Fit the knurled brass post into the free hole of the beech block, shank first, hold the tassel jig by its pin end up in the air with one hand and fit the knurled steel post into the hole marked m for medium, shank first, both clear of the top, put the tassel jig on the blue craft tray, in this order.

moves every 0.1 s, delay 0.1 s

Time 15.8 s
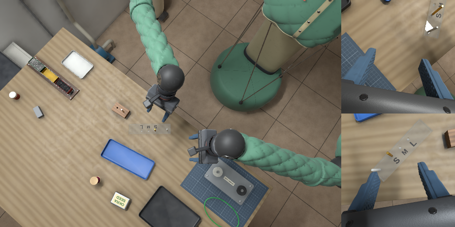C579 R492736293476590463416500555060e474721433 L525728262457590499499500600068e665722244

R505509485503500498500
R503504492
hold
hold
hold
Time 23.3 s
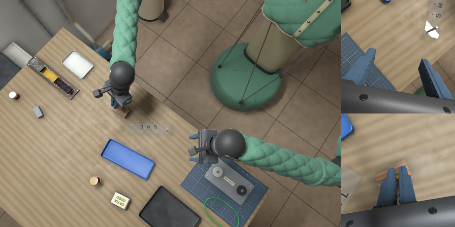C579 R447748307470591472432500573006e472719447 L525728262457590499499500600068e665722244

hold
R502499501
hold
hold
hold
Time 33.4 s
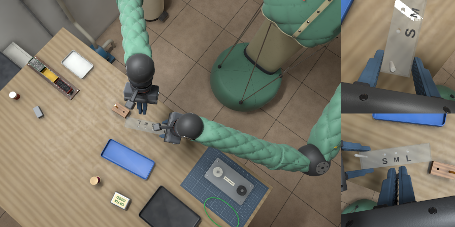C579 R479721294496591459401500511005e470711436 L498746282459591509522500598044e640730254

R501499495 L496483491500517501500
R500499495 L496485492500516500500
R501499496 L497487493500514500500
R501500496 L498488494500512501500
R501499496 L499490495500510501500
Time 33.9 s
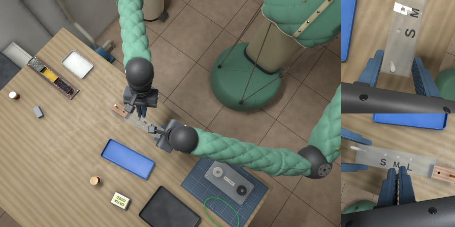C579 R479722292495591459401500511005e470711434 L495739278463591521549500587044e637723252

R502499496 L499491496500508500500
R502499497 L499492497500506500500
L500495499500504501500
hold
hold
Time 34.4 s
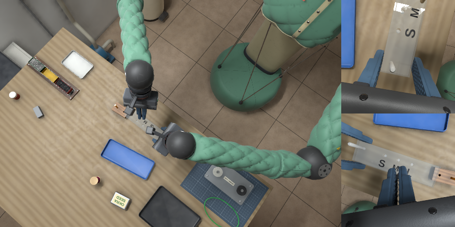C579 R479722290495591459401500511005e470711432 L494737276465591525559501581044e635720252

R501499494500500500509 L502498500501500500500
R500500488
R500500485 L501499500
R500500488
R501501492
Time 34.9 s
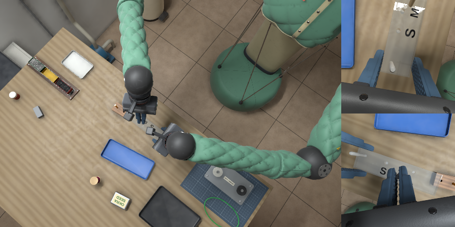C579 R478723285496591459401500511005e471711428 L494737276466590525559500581044e635720252

R501501496
R501501499
R501501501
hold
R501499500
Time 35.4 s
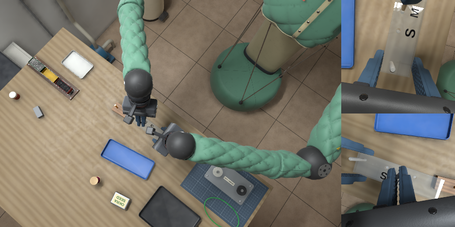C579 R478724284496591459401500511005e471712426 L494737276466590525559500581044e635720252

hold
R502498500
hold
R502499500
hold
R502500500
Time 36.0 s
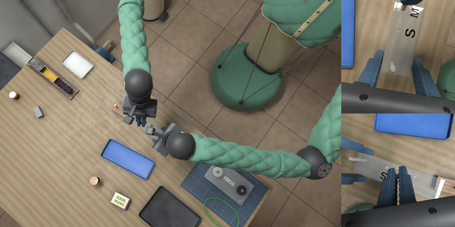C579 R478725284496591459401500511005e471712426 L494737276466590525559500581044e635720252

R502500500
R502501500
R501501500
R501502500
R502502500
